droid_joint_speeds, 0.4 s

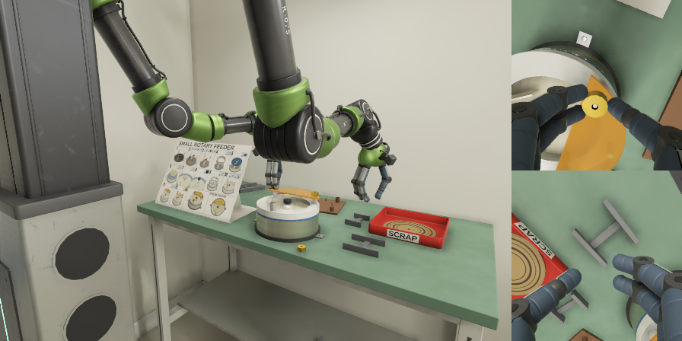R joints 0 13 86 -24 -67 -142, 609 -266 159, 0 -1 -100, -82 57 -1, 30, tips 0 -24 145, 12 24 147, -12 23 147. L joints -17 22 71 -21 -62 -143, 634 78 136, -5 -2 -100, 97 25 -6, 19, tips 0 19 145, 12 -17 146, -12 -18 146. Torso joints 826. Base. Camera -271 -496 409, 79 58 -20, 59 -81 -1

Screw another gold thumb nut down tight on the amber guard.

[0.00, 0.00, 0.00, 0.00, 0.00, 0.00, 0.76, 0.000, 0.000, 0.000, 0.000, 0.000, 0.000, 0.000, 0.000, 0.000, -0.08, 0.32, -0.51, -0.48, -0.96, 1.89, 0.76, 0.000, 0.010, 0.001, 0.000, -0.009, 0.000, 0.000, -0.009, 0.000, 0.000, 0.000, 0.000, 0.000]
